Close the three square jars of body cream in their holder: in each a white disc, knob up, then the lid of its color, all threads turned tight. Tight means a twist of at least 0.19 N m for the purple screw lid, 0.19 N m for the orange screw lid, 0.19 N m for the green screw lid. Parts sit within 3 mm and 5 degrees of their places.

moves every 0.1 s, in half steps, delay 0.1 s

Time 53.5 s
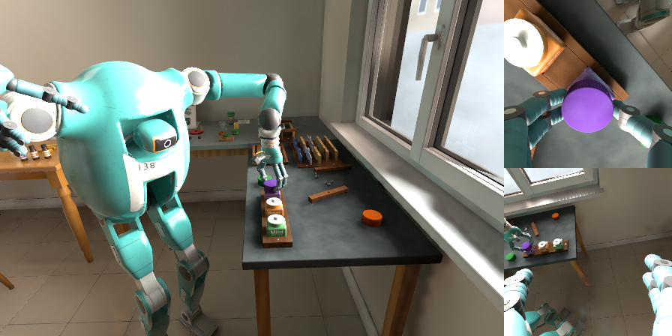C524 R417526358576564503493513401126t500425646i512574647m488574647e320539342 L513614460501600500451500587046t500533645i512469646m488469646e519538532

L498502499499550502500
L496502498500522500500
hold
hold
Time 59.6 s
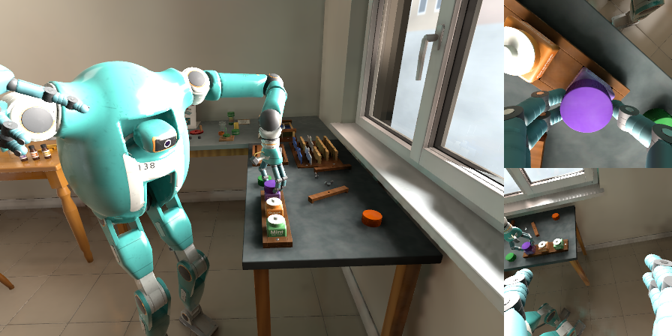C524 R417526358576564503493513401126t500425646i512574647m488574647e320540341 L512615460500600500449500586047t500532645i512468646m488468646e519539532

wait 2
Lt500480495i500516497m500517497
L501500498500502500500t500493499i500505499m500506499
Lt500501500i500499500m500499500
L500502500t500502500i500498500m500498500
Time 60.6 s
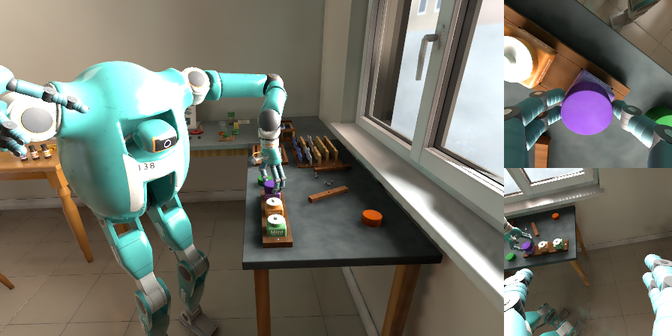C524 R417526358577564503493513401126t500425646i512574647m488574647e320540341 L512614460500600500449500586056t500537645i512464646m488463647e519538533

L497444521500450500500m500498500
L495454537499414502500
L493470545499396502500
L493482545500392500500e475446533
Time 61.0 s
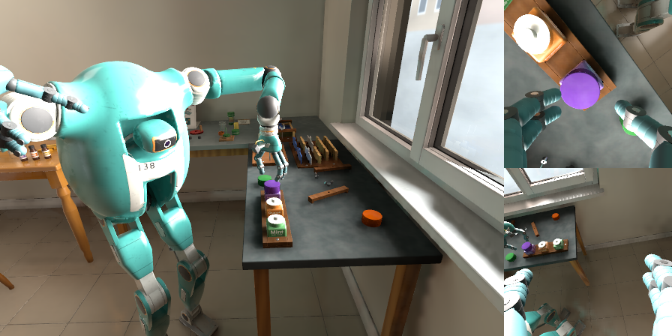C524 R417526358577564503493513401126t500425646i512574647m488574647e320540341 L511603467500600500412500547062t500541645i512461646m488461647e516527540

L494490543500392500500
L495492541500392500500
L494496543499392502500
L494496543499392502500
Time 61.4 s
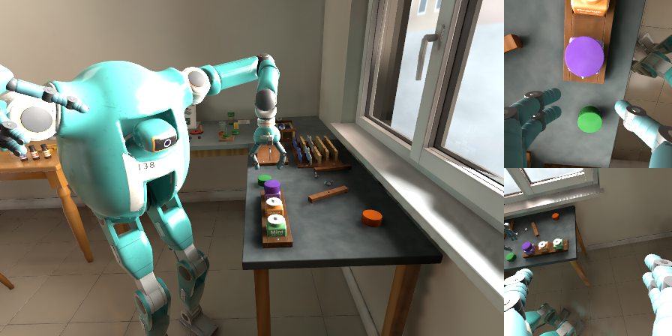C524 R417526358577564503493513401126t500425646i512574647m488574647e320540341 L510601475500600500403500477063t500541645i512461646m488461647e509516546

L493496545500392500500
L493498545500392500500
L494498543500392500500
L494498543500392500500
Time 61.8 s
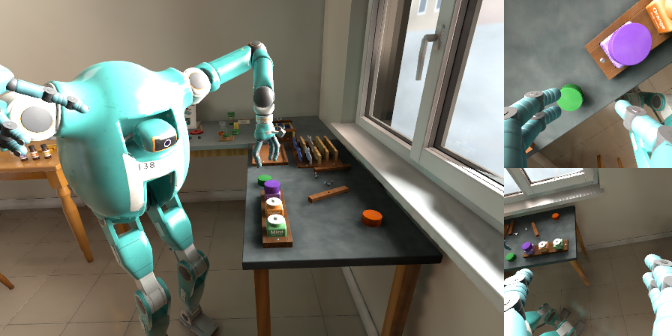C524 R417526358577564503493513401126t500425646i512574647m488574647e320540341 L509600485500600500450500414063t500541645i512461646m488461647e502504550

L494500543500394500500
L495500541500398500500
L496500533500418500500
L497500523500444500500
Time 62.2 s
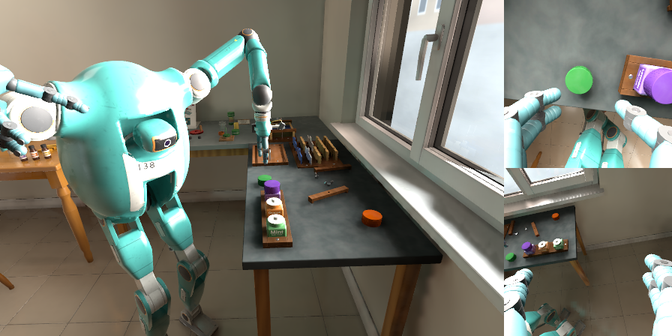C524 R417526358577564503493513401126t500425646i512574647m488574647e320540341 L508600494500600500524500403063t500541645i512461646m488461647e495494551

L500500511500470500500
hold
L500500500
hold
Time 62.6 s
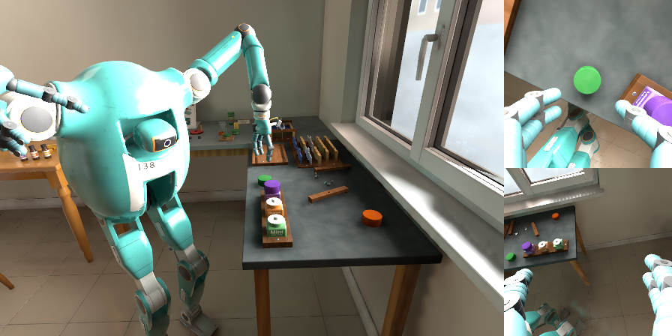C524 R417526358577564503493513401126t500425646i512574647m488574647e320540341 L507600496500600500542500409063t500541645i512461646m488461647e494492551

L500504500
L500520500
L500542500
L501562498
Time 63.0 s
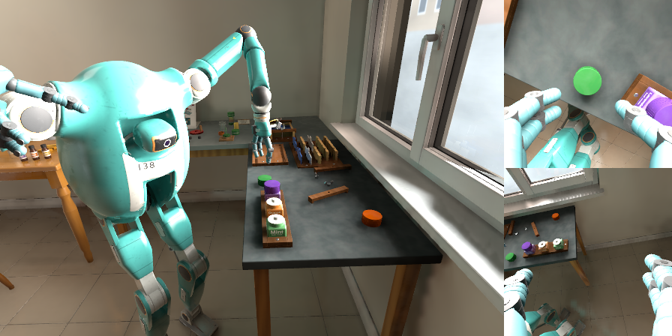C524 R417526358577564503493513401126t500425646i512574647m488574647e320540341 L507604496500600500542500409063t500541645i512461646m488461647e497496551

L503574499
L503572499
L501562498
L500550500
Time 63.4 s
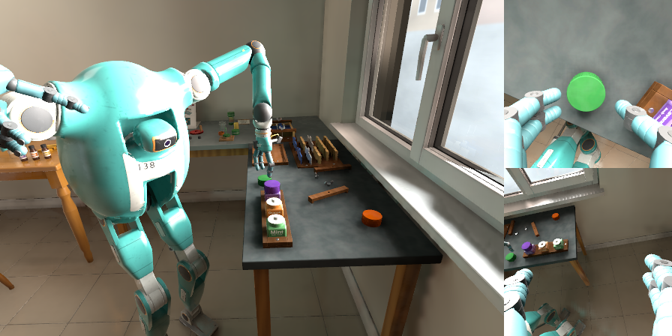C524 R417526358577564503493513401126t500425646i512574647m488574647e320540341 L508620496500600500542500409063t500541645i512461646m488461647e504511551

L500538500
L500528500
L500520500
L500510500
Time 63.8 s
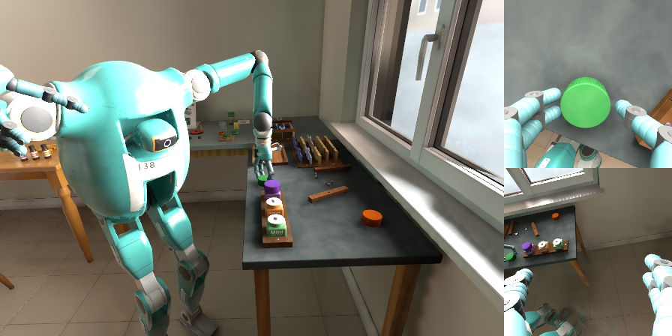C524 R417526358577564503493513401126t500425646i512574647m488574647e320540341 L508626496500600500542500409063t500541645i512461646m488461647e506518551

hold
hold
L499498502t500496500i500504500m500504500
L498498504500498500500t500488500i500512500m500512500
Lt500488500i500512500m500512500
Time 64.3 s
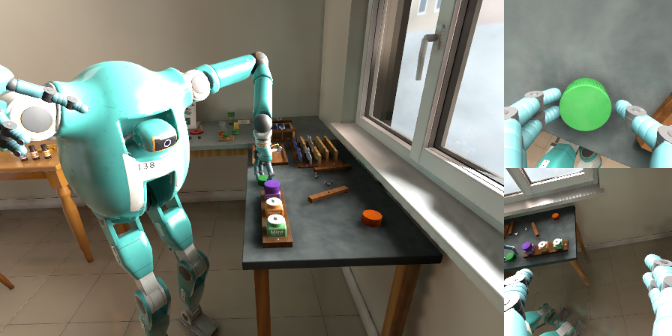C524 R417526358577564503493513401126t500425646i512574647m488574647e320540341 L507627496500600500542500409059t500539645i512463646m488463647e506518551

L499496502500498500500t500499500i500501500m500501500
L500474500t500491498i500506499m500505499
L502448496500496500500t500481495i500513497m500512497
L505422478500484500500t500474492i500520495m500519495
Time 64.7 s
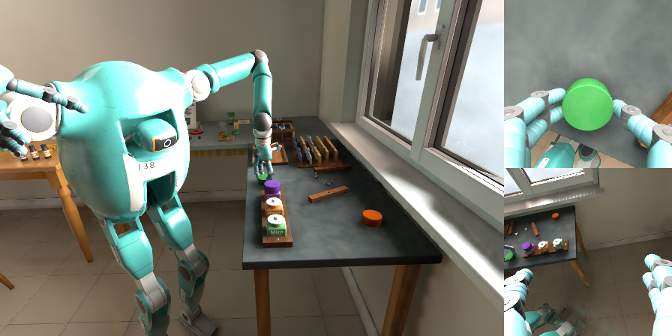C524 R417526358576564503493513401126t500425646i512574647m488574647e320540341 L507623496500600500544500410049t500533645i512467647m488468647e504512551

L509410456500466500500t500476492
L516424428499442502500t500474491i500523494m500522494
L523448408499426502500
L525466398500420500500
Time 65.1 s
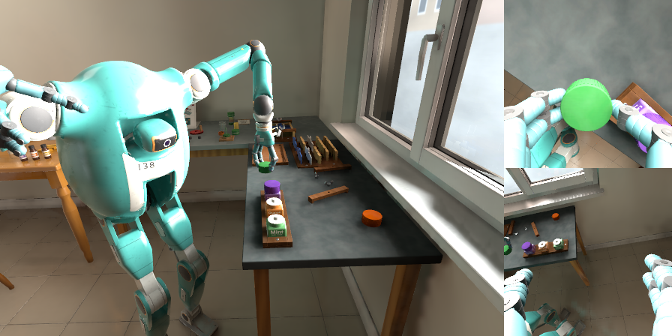C524 R417526358577564503493513401126t500425646i512574647m488574647e320540341 L511605482500600500575500434047t500532645i512467646m488468646e507514549

L524474397500418500500
L524478397498416499500
L524484397498418499500
L525492398500418500500
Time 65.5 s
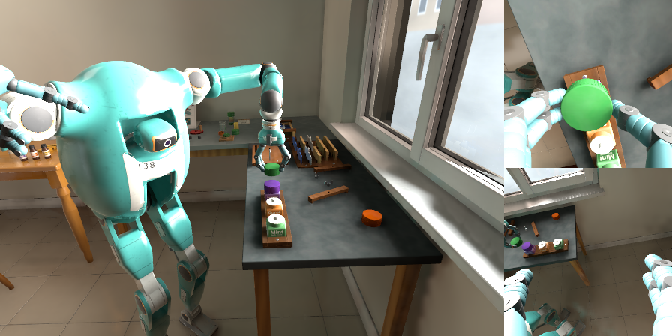C524 R417526358576564503493513401126t500425646i512574647m488574647e320540341 L515600462500600500598500483047t500532645i512468646m488468646e519535533

L525498398500416500500e536556398
L524504397500416500500
L524508397498418499500
L523512399498420499500
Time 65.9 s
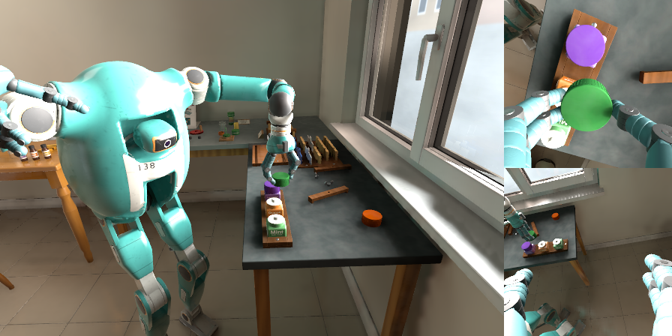C524 R417526358576564503493513401126t500425646i512574647m488574647e320540341 L521600439499600500590500543047t500532645i512468646m488468646e525546511

L522516405500424500500
L518514425500438500500
L510510448498456499500
L505506474499478497500
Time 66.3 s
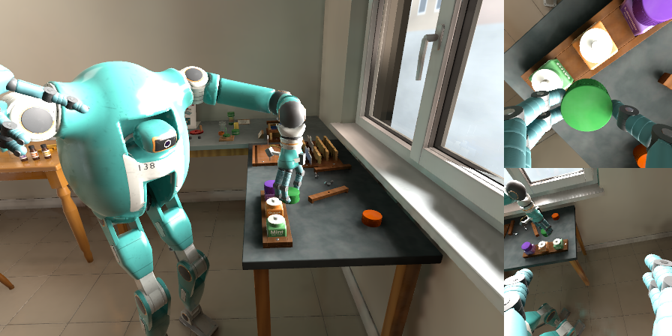C524 R417526358576564503493513401126t500425646i512574647m488574647e320540341 L525603421499600501558500582047t500532645i512468646m488468646e525552494

hold
hold
hold
hold
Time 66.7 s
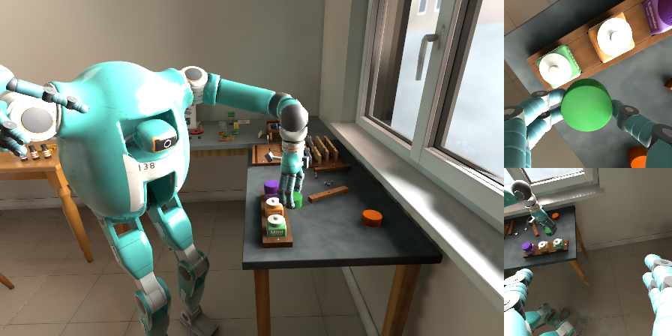C524 R417526358577564503493513401126t500425646i512574647m488574647e320540341 L525604418500600500553500585047t500532645i512468646m488468646e525552493

L484502493500498500500
L466504483500496500500
L450510474500496500500
L443514471499494502500
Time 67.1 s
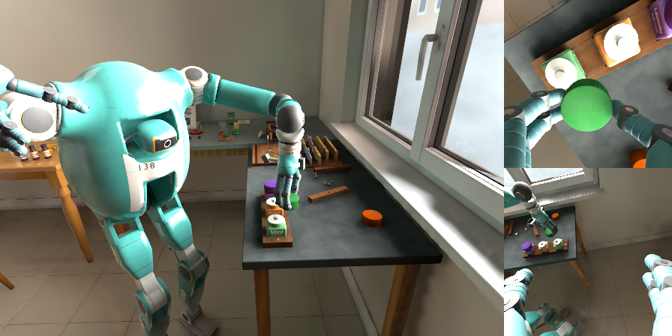C524 R417526358577564503493513401126t500425646i512574647m488574647e320540341 L521604416500600500551500586047t500532645i512468646m488468646e524554489

L455524478
L475532487500498500500
L491532496
L498524499
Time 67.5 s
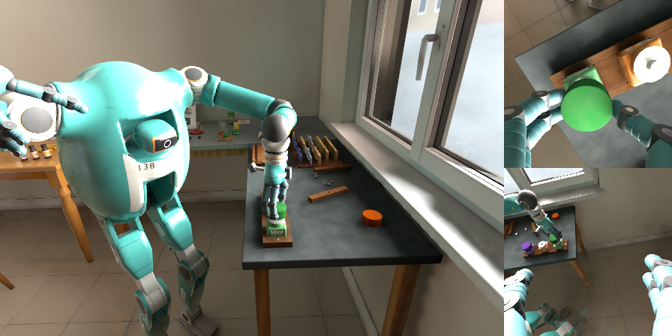C524 R417526358576564503493513401126t500425646i512574647m488574647e320540341 L512610412500600500549500587047t500532645i512468646m488468646e522558486

L500516500
L500512500500504500500
L500508500500530500500
L500504500500562500500
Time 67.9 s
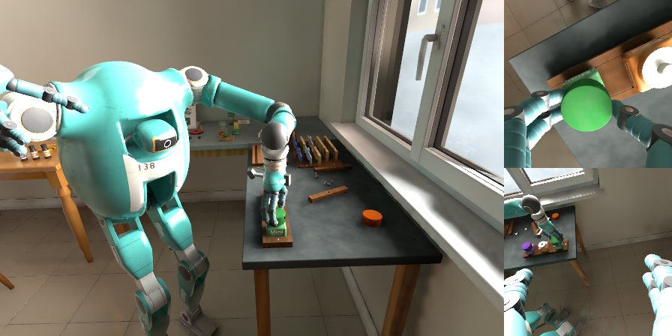C524 R417526358577564503493513401126t500425646i512574647m488574647e320540341 L512613412500600500552500585047t500532645i512468646m488468646e522559486

L500502500500586500500
L500502500500600500500
L500502500500606500500
L498502499500606500500
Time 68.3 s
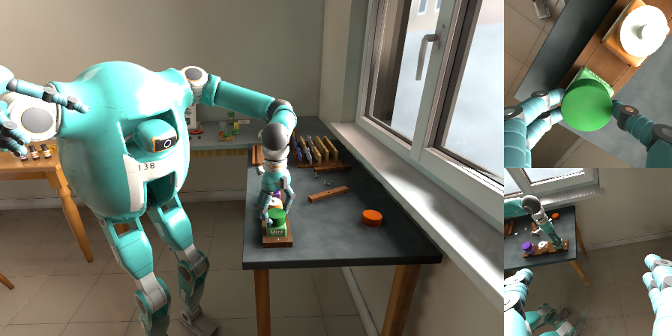C524 R417526358576564503493513401126t500425646i512574647m488574647e320540341 L513614412500600500593500536047t500532645i512468646m488468646e523555486

L498502499501606498500
L498504499501608498500
L498504499500608500500
L498502499500606500500
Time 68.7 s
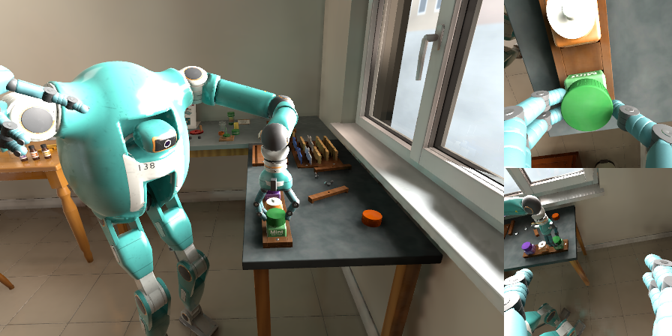C524 R417526358577564503493513401126t500425646i512574647m488574647e320540341 L512614411500600500586500449047t500532645i512468646m488468646e524552485

L498502499500606500500
L498504499498606499500
L498504499498606499500
L498502499500606500500
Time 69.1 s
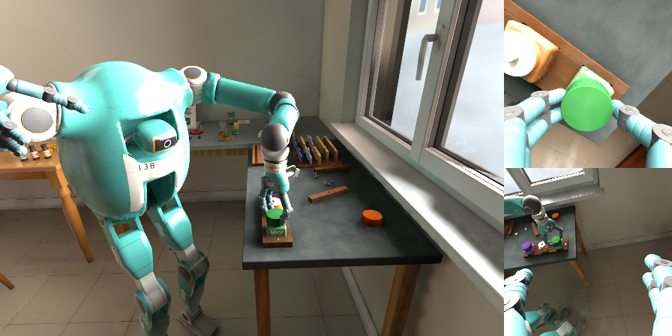C524 R417526358577564503493513401126t500425646i512574647m488574647e320540341 L512614411500600500534500406047t500532645i512468646m488468646e525549485

L498504499500606500500
L498504499498606499500
L498504499498606499500
L498504499500606500500
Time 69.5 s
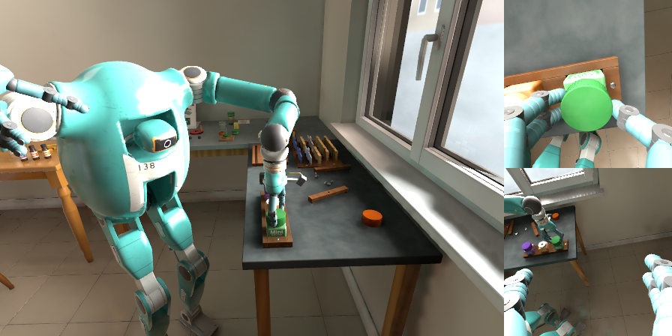C524 R417526358577564503493513401126t500425646i512574647m488574647e320540341 L512614411500600500448500415047t500532645i512468646m488468646e526546484

L498504499500606500500
L498504499499606502500
L498504499499606502500
L498504499500606500500e503484499
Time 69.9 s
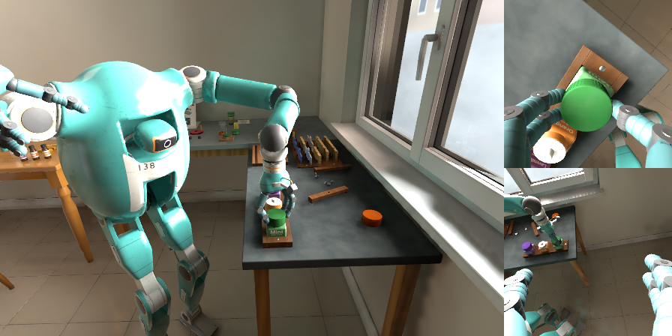C524 R417526358577564503493513401126t500425646i512574647m488574647e320540341 L512614412500600500403500477047t500532645i512468646m488468646e526544484

L498504499498606499500
L498504499499606502500
L498504499499606502500
L498504499500606500500
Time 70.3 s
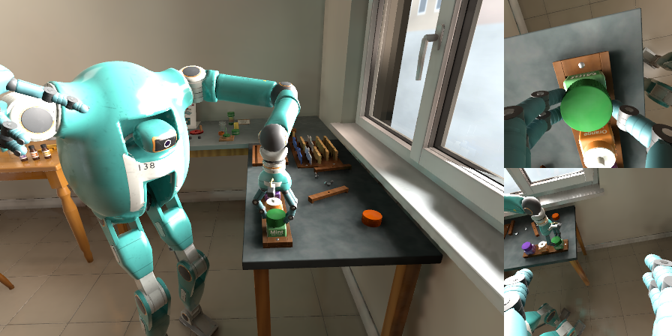C524 R417526358577564503493513401126t500425646i512574647m488574647e320540341 L512614412500600500411500545047t500532645i512468646m488468646e526541484

L498504499500606500500
L498504499500604500500
L498504499500590500500
L498504499500570500500
